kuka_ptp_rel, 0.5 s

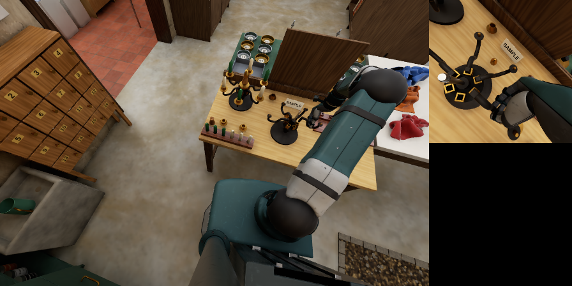R joints 26 57 78 45 -17, 549 -235 131, -60 10 -79, 78 -12 -61, 5, tips 16 36 124, 24 56 125, 7 56 125. Torso joints 735. Base. Camera 1 183 886, 43 8 -90, 17 -98 0

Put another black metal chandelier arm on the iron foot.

PTP_REL {A1 -0.11, A2 0.74, A3 -0.42, A4 -0.47, A5 -1.39}
GRIP(0.0)
